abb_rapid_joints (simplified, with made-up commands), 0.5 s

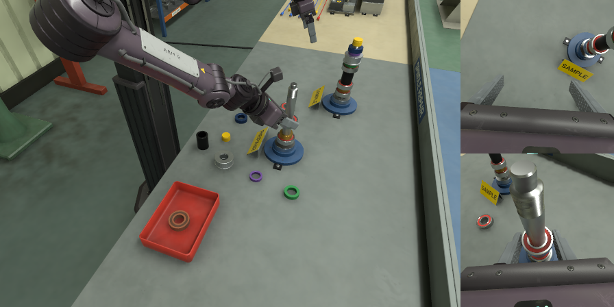R joints 57 44 -114 96 8 -11 -116, 464 -42 950, 47 62 -63, 80 -60 0, 50. L joints -17 -1 9 121 49 -83 -29, 379 364 1021, 30 17 -94, 50 -87 0, 110. Torso joints 946. Base. Camera 648 -691 1477, -35 61 -71, 88 48 -1
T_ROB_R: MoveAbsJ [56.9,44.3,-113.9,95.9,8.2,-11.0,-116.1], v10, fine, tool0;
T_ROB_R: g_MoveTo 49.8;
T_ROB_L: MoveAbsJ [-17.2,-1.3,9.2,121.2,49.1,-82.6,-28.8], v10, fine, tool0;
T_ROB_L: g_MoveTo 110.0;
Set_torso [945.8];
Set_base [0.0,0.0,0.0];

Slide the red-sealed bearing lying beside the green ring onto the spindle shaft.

T_ROB_R: MoveAbsJ [52.5,39.6,-114.3,86.8,10.5,-8.2,-116.4], v100, fine, tool0;
T_ROB_R: g_MoveTo 39.9;
T_ROB_L: MoveAbsJ [-17.1,-0.9,9.0,121.1,49.2,-82.8,-28.5], v10, fine, tool0;
